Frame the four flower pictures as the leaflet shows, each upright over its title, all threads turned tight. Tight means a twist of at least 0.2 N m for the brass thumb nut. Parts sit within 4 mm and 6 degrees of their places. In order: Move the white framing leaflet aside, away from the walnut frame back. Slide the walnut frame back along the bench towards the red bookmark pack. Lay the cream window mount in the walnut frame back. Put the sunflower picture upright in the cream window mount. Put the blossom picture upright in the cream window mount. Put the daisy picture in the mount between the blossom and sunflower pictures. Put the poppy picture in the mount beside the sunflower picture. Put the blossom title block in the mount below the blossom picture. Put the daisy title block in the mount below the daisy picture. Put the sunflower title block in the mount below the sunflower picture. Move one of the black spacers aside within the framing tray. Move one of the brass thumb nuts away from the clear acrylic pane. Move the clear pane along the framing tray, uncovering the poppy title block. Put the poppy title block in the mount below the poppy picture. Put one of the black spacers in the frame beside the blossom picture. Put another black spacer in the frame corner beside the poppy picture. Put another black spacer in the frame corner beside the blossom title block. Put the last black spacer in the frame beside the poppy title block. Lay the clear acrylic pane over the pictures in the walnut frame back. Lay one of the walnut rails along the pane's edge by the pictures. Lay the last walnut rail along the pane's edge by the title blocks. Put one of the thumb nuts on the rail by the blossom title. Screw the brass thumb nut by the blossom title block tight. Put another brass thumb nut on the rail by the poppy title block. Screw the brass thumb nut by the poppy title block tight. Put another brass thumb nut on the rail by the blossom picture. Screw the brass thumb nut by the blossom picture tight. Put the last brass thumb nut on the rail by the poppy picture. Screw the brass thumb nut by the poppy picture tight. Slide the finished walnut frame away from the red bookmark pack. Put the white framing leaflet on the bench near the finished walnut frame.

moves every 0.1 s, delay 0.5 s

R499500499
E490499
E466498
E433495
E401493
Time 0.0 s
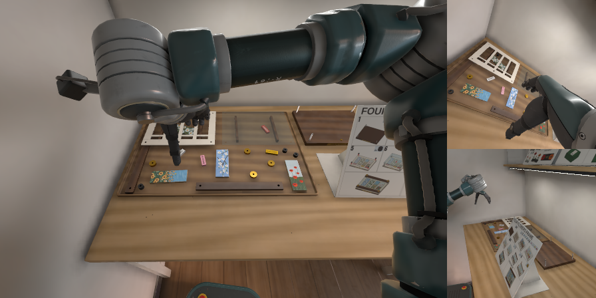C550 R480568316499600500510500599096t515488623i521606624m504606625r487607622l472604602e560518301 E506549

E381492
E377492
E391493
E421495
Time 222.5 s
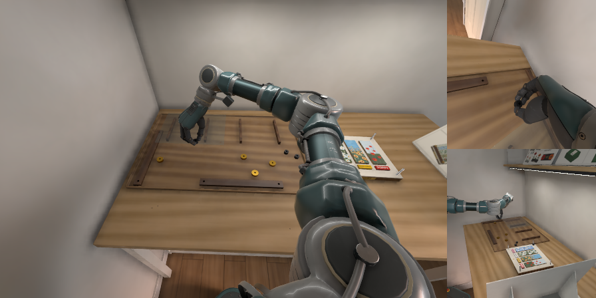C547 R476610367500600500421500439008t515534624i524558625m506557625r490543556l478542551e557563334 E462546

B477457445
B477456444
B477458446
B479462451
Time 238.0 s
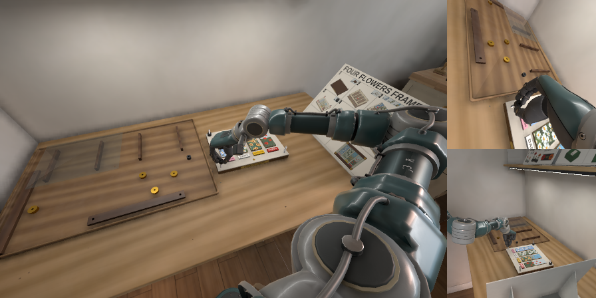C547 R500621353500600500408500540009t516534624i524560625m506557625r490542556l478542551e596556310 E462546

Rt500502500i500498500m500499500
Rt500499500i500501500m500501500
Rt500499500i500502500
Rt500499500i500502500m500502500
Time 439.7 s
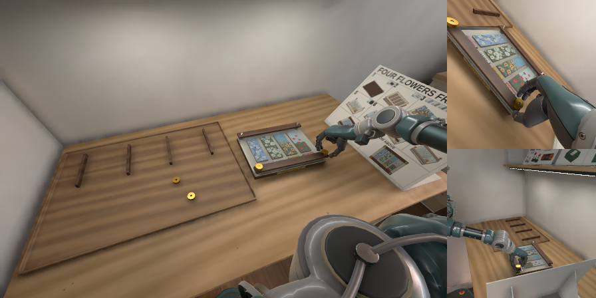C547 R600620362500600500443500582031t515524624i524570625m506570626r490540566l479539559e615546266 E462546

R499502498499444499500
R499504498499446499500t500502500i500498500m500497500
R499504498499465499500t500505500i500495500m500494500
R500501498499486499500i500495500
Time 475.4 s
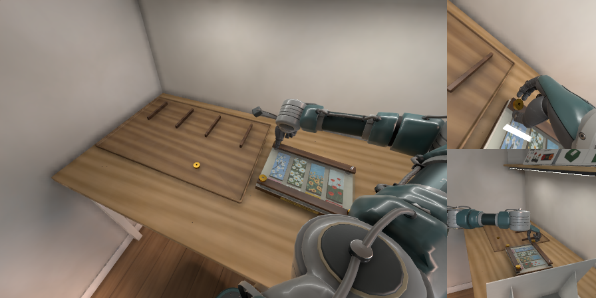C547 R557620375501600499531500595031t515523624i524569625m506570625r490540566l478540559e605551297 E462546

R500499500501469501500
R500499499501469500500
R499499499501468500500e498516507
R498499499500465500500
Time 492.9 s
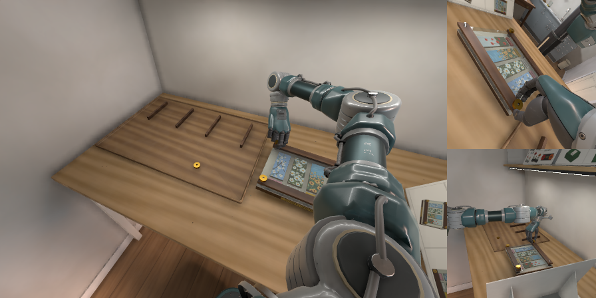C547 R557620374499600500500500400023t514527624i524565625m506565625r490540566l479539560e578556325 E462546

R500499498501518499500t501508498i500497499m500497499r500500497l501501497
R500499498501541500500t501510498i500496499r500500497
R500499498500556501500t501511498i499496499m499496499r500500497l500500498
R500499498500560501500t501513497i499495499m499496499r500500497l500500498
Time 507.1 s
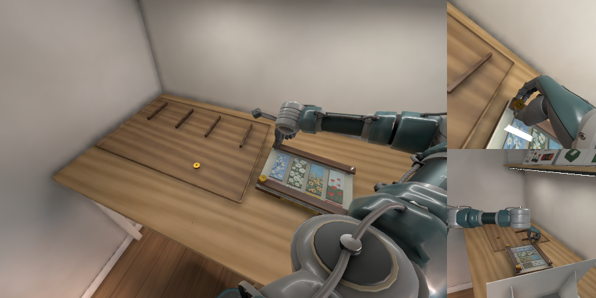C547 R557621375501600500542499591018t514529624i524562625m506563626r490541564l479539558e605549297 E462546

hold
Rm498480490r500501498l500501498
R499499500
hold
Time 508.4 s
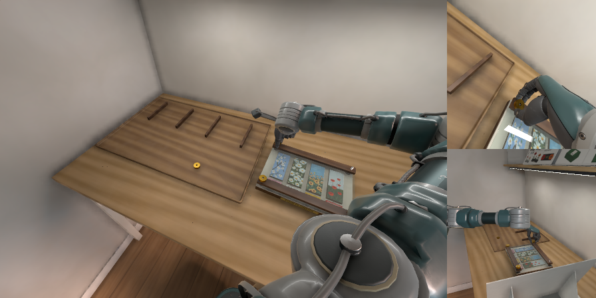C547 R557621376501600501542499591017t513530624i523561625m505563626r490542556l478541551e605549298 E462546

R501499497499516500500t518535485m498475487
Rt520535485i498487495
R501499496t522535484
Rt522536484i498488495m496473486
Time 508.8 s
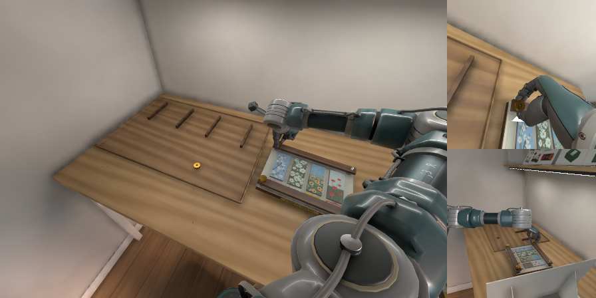C547 R557621376500600501572499569017t506530623i523559625m507566627r490542556l478541551e601552304 E462546

R501499496499500500500t516528490i499491496m497479490
R501499497499494501500t506510498i499496499m498493498
R500499498499488501500t498500500i499500500m499501500
R500499498499491500500t498499500i499500500m499502500
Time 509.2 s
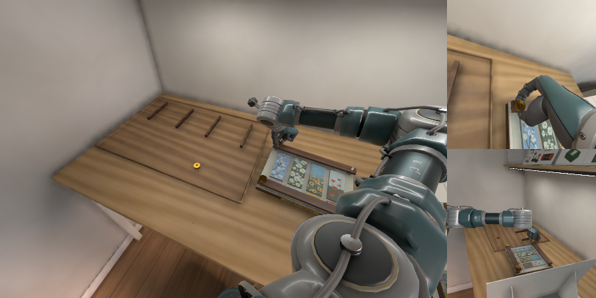C547 R557621376501600501583499556016t504531623i523557625m509567627r490543556l478542551e598554308 E462546

R501499498499496500500t498499499i499501499m499503500
R500500498t499498499i500501499m500504500
Rt501495500i500505500m500505500r500499501l500499501
Rt506494501i500509500m499503499r500499502l500500503
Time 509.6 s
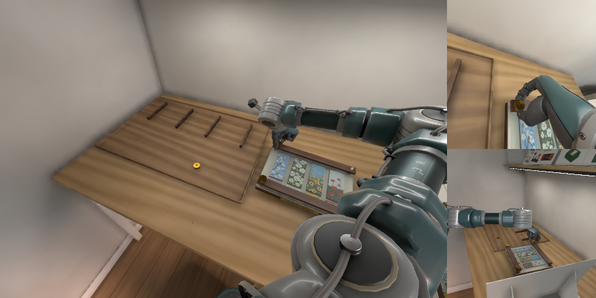C547 R557621375500600501579499561018t506530623i523559625m510566627r490543556l478542551e598554307 E462546

R499499499t508496501i500508500m498500499r500498506l500499504
R499498499t507499501i501504500m498498499r500499504l501498506
R499490499t505501501
R497481498500498500500t503497500i500503500m499502499r500498503l501500502
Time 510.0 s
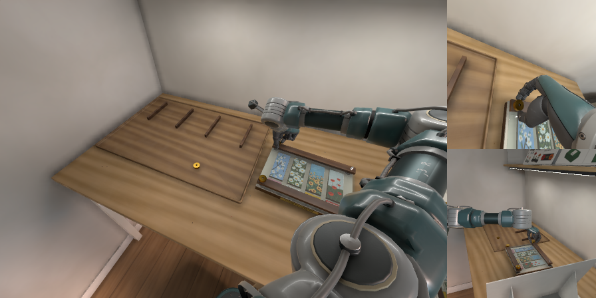C547 R557621375500600500575500566023t504528623i523562625m509570627r490543556l478542551e599553305 E462546

R484478495500488500500m500503500r500498503l500500502
R469479491500476500500t501497500i500503500m500503500r500499503
R457484488500467500500
R451489487500463500500r500501501l501499501
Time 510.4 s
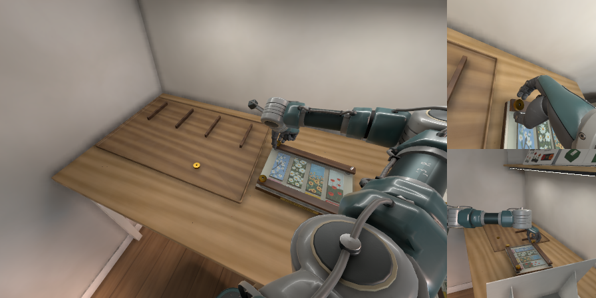C547 R557621375500600500575500566032t512523624i523570625m507571626r490541561l478540557e599553306 E462546

R449494486500461500500r500501501
R449496486500460501500r500501501
R449498485500460501500
R449499485500460501500
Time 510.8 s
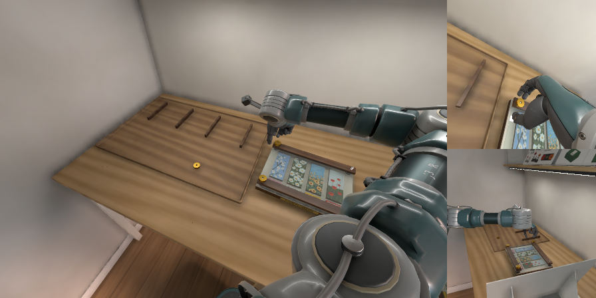C547 R548612373500600500558500582038t515520624i523573625m507574625r490539564l478540559e600552304 E462546

R448500486500460501500
R449501486500461501500
R449503486500461501500
R449505486500460501500e480508521
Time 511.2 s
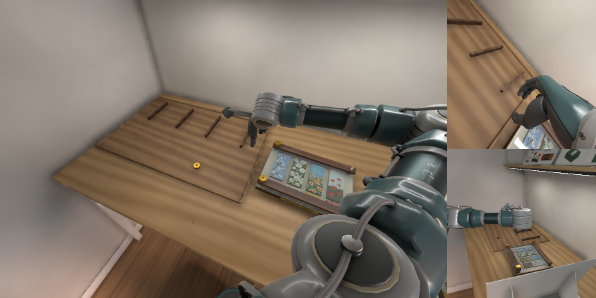C547 R527610368501600500503500600039t515520624i524574625m507574625r490540565l479539560e600552305 E462546

R449511487500461501500e475508524
R451516488500463501500e472509524
R460521489500469501500
R471523491500477500500
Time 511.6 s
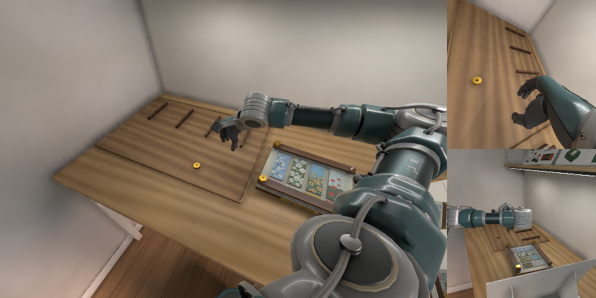C547 R505611362501600500447500585039t515520624i524574625m507574625r490540566l479539560e596555310 E462546

R483522494500486500500
R491518496500493501500
R497510497
hold
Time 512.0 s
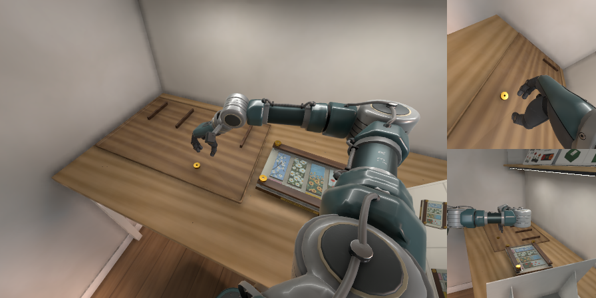C547 R484616357501600501410500544039t515520624i524574625m507574625r490540566l479539560e585559320 E462546

R500500499500500500500
hold
hold
R498506498
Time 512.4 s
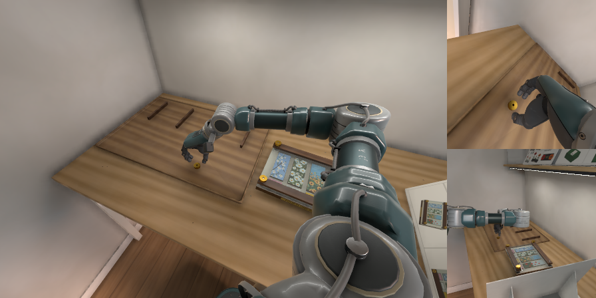C547 R477625356500600501403500526039t515520624i524574625m507574625r490540566l479539560e578563325 E462546

R497513498
R498515499
R500513499500500500500t500503500i500498500m500497500
R500509499t500505500i500496500m500495500
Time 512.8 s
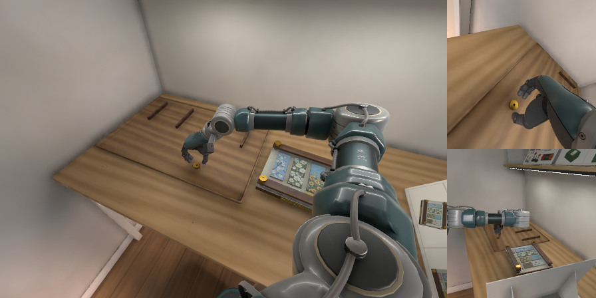C547 R477625356500600500403500526039t515520624i524574625m507574625r490540566l479539560e577563325 E462546

R500505498t500505500m500495500
R500502498t500505500i500496500m500495500
Rt500504500i500496500m500495500
Rt500504500i500496500m500495500
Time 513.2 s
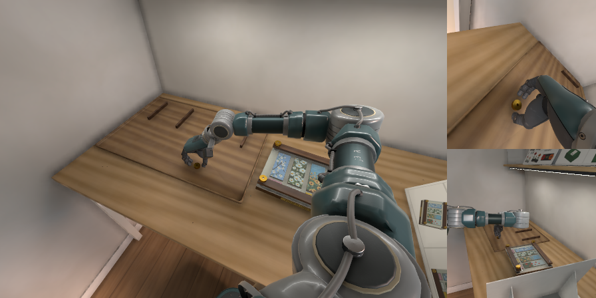C547 R476629356500600500403500526039t515520624i524574625m507574625r490540566l479539560e576565326 E462546

Rt500505500i500496500m500495500
Rt500505500i500496500m500495500
Rt500501500i500496501m499500500
R499499499i500496500m500500499
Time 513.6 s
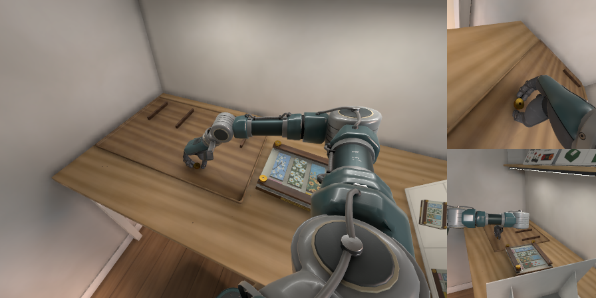C547 R477632356500600500403500526029t515525624i524569625m507568625r490540566l479539560e576566326 E462546

R500492499
R500482499t500508498i500498499m500496499l500500499
R502472498500499500500t501513497i499497499m500494499r500500497l500500497
R507468498500498500500t501509498i499498499m500496499l501500497
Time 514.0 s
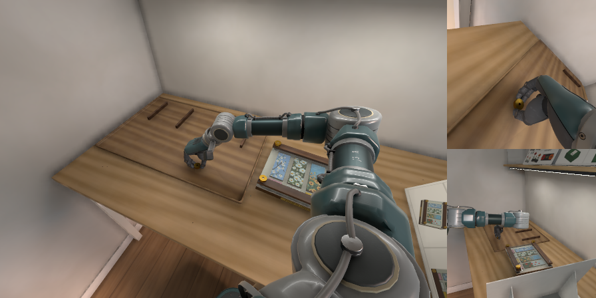C547 R477632356500600500403500526021t515528625i524564625m507563626r490540566l479539560e576566326 E462546

R518468497500495500500i499497499m500495498r500500497
R531470497500492500500t501509498i499496499r500500497l501501497
R542474495500489500500t500510498m499494498
R550479494500486500500t500511497i499495499r500500497l500500498
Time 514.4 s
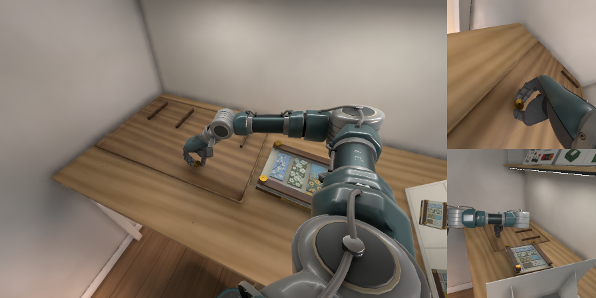C547 R477629356500600500403500526020t515528625i524562626m507563625r490540566l479539560e576565325 E462546

R556485495500485500500t500512496i500494498m500493497r500501497l500500498
R559491495499484500500t501513496m500493497l500500498
R561496494499483500500r500501498l500501498
R562499494499483499500
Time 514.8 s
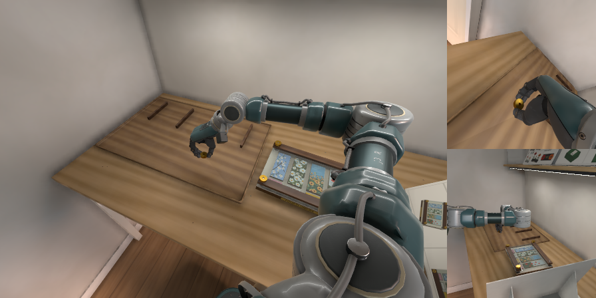C547 R484616355500600500402500519019t516529625i523563625m507563625r490540562l479539556e584560321 E462546

R562500494500483499500e518492475
R562500494500483500500r499501499l500501499e515496477
R563500494499483500500
R563500494499483499500
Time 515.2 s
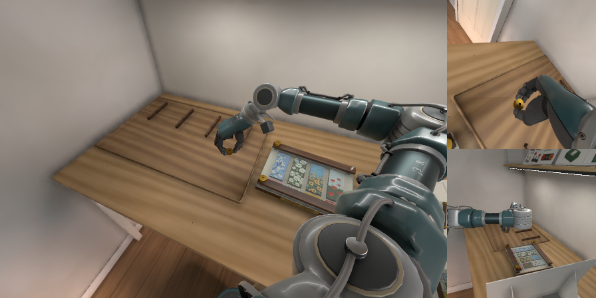C547 R510609353500600501400500495018t515529624i524562625m506563625r490541558l479540553e597554309 E462546

R563500494500483499500r500501499l500501499
R563500494500483499500
R563501494499483499500
R563501494499483499500
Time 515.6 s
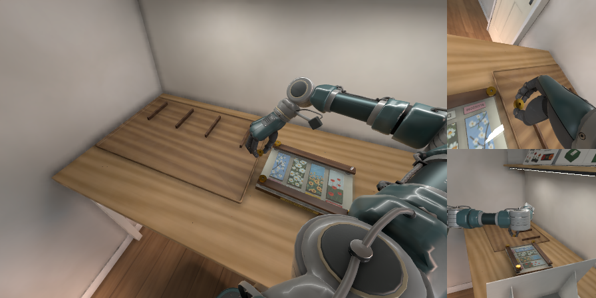C547 R537609351499600501405500470018t515529624i524562625m506563625r490542557l478541552e605550297 E462546

R563501494499483499500
R563501494500483498500
R562503494500483498500
R561506494500483499500
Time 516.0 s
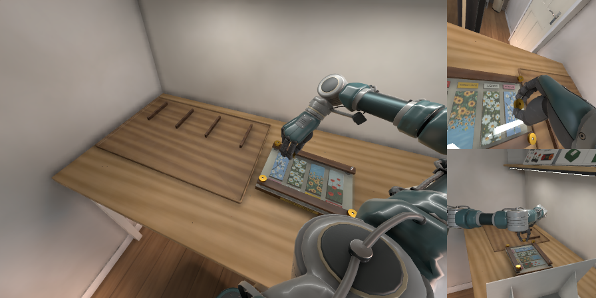C547 R563609348499600501415500447018t515529624i524562625m506563625r490543556l478542551e609548290 E462546

R555509495499485499500
R547511496499487498500
R533513497500490498500
R520513497500494498500
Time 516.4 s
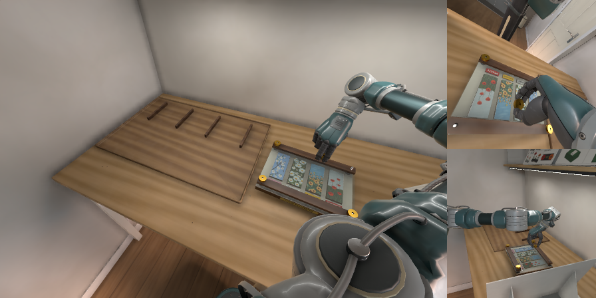C547 R587609346499600501428500430018t515529624i524562625m506563625r490543556l478542551e610547288 E462546

R509509498
R502503499500499499500
hold
hold
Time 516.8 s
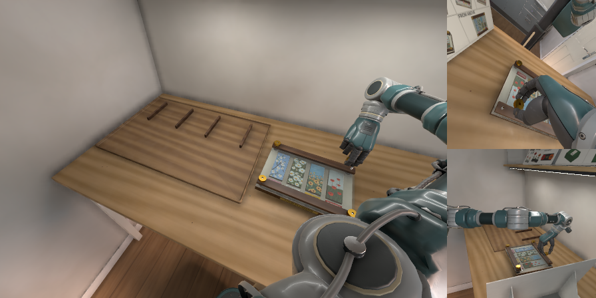C547 R612613344499600500447500415018t515529624i524562625m506563625r490543556l478542551e608547290 E462546

R503501500
R506502501
R504502501
hold
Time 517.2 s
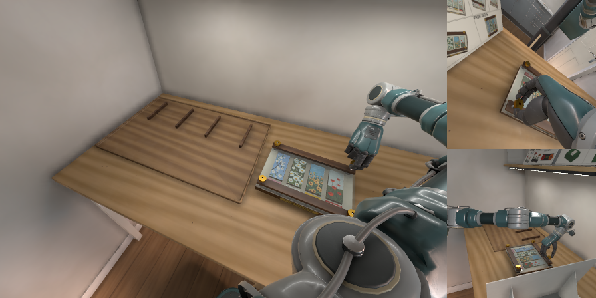C547 R615616344500600500450500413018t515529624i524562625m506563625r490543556l478542551e608548292 E462546

R499499499
hold
hold
R498500499
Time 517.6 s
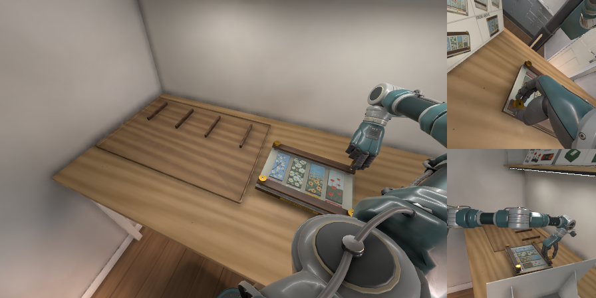C547 R617617345500600500450500413018t515529624i524562625m506563625r490543556l478542551e607548293 E462546

R497501499t501512497i498495498m500492496
R497502498
R497502498
R498502498
R498502499
R498502499
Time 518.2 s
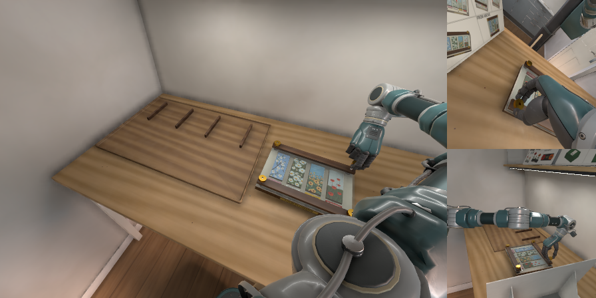C547 R617617345500600500450500413018t515529624i524562625m506563625r490543556l478542551e607548293 E462546

R498502499
hold
hold
hold
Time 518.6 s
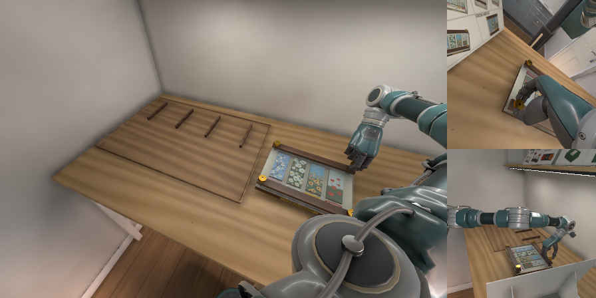C547 R617618344500600500450500413018t516529625i523562625m507562624r490543556l478542551e607548293 E462546

R499501499
R500503499
hold
hold
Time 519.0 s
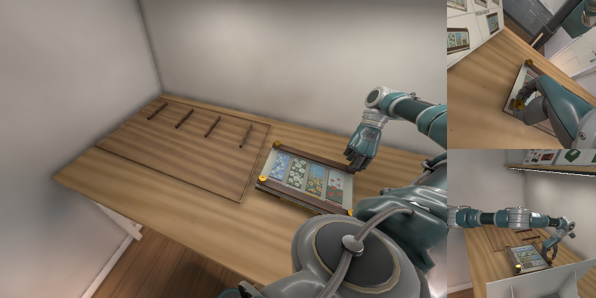C547 R616619344500600500450500413018t516529625i523562625m507562624r490543556l478542551e607548293 E462546

Rt499512497m499493497
hold
R500500499500504500500t499514496m500492497
R500500500500525500500i499494499m500491497
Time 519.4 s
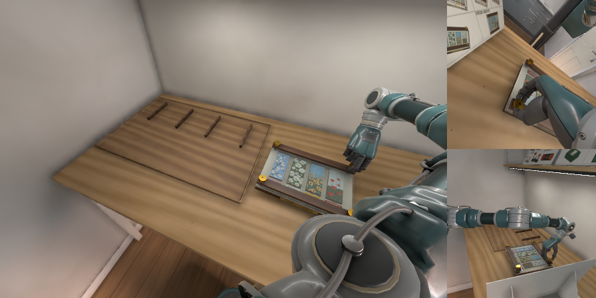C547 R616620344500600500450500413018t516529624i523562625m507562625r490543556l478542551e607549293 E462546

R500500500500547500500t500515496e505502489
R500500500501558500500i499493498
R500500500501560500500t501514496
R500500500500561500500
R500500500500561500500e515499449
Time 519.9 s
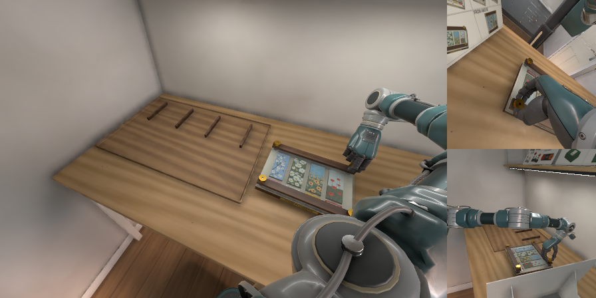C547 R617621344500600500445500417018t515530624i523562625m506563625r490543556l478542551e607549293 E462546

R500500500501561500500e513501443
R500500500501561500500e508498444
R500500500501561499500
R500500500501559499500
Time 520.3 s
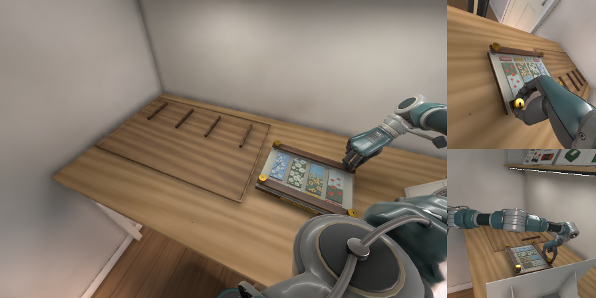C547 R617620345500600500403500474017t514530624i524562625m506563625r490543556l478542551e611547284 E462546

R500500499501548500500
R500500499501536500500
R500500499500531499500e487460516
R500500499500530499500
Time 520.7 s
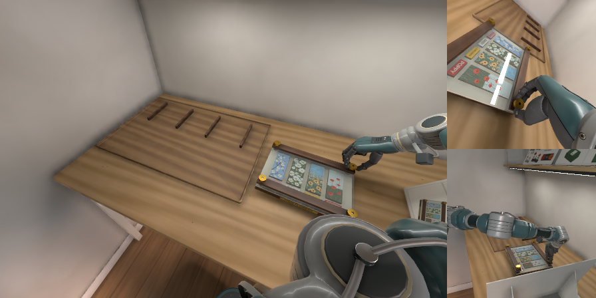C547 R617621345500600499427501568017t515530624i524563625m506563625r490543556l478542551e616545261 E462546

R500500499500527499500
R500500499500523499500
R501499499500522499500e467467551
R501499498500522500500
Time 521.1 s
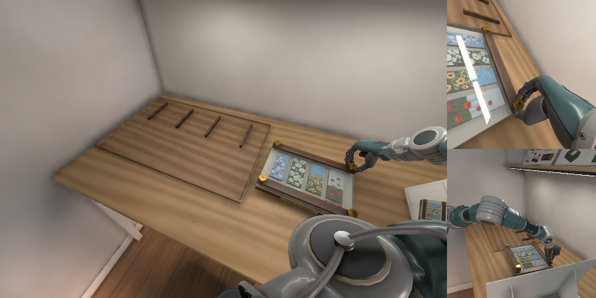C547 R617620345499600500478500597017t515530624i524562625m506562625r490543556l478542551e613529254 E462546

R501499498500522500500
R501499498500523499500
R502499498500524499500
R502499498500525499500
